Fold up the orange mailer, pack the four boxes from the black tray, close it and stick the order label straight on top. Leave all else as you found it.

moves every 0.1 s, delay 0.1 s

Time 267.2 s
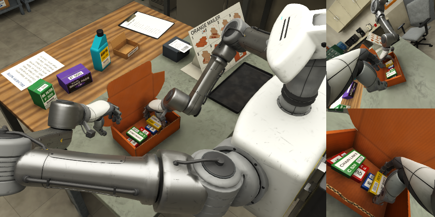C547 R489762477500600500425500567074t511504634i526595636m507595636r489546560e572662499 L453704423510598514443517420044t514479634i525419635m506419635r489419631e429612325

Rt499496500m500506500r500498506
Rr500497507
Ri500501500r500499506
Rt500501500i500501500r500500505
R501496500
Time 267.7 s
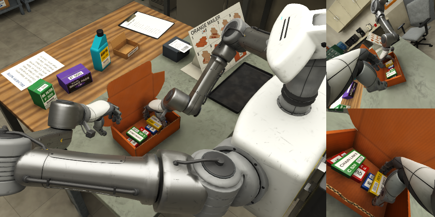C547 R489762477500600500425500567085t510500634i526601636m507602636r489544569e572662499 L453704423510598514443517420044t514479634i525419635m506419635r489419631e429612325

R501478500r500500502
R501458500500499500500e502471509
R504450500500497501500e507463511
R508451502501494501500e514464511
R514458504501489502500e524467511
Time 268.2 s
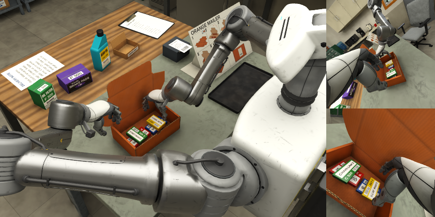C547 R490744478499600500423499564084t510501634i526601636m507602636r489544571e574651502 L453704423510598514443517420044t514479634i525419635m506419635r489419631e429612325

R518467506501485504500e532473510
R519475508500483505500
R520481508500483504500
R520484507501483504500
R519486506501483505500
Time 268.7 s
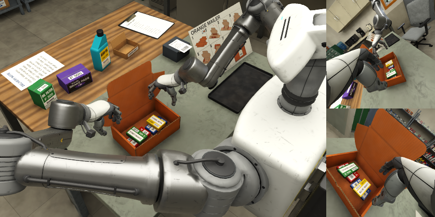C547 R499729481491600501409491540084t510501634i526601636m507602636r489544571e592637507 L453704423510598514443517420044t514479634i525419635m506419635r489419631e429612325

R519487507500483505500
R520487508500483505500
R520487508501483505500
R520488507501483504500
R519487507500483504500
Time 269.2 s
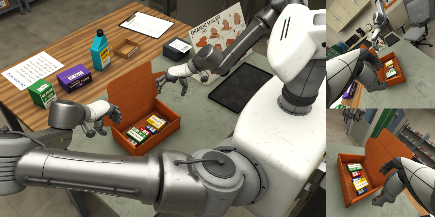C547 R508722486482598500402482508084t510501634i526601636m507602636r489544571e613633507 L453704423510598514443517420044t514479634i525419635m506419635r489419631e429612325

R519487508500483505500
R520488507500483505500
R519489507501484504500
R512493505500490502500
R504497501
